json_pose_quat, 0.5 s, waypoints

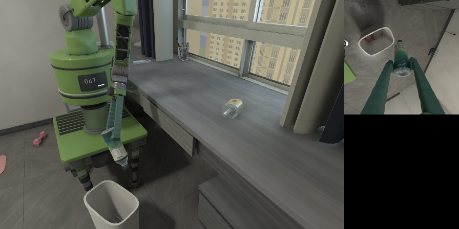R 517 -21 733, 48 -40 -78, 88 18 44, 65. Camera 1323 -187 1279, -75 45 -49, 52 85 -1
{"arm": {"position": [0.517, -0.021, 0.733], "rotation": [0.330, 0.640, 0.694, 0.015], "gripper": 0.065}}

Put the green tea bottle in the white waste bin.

{"arm": {"position": [0.491, -0.122, 0.562], "rotation": [0.143, 0.645, 0.746, -0.080], "gripper": 0.056}}
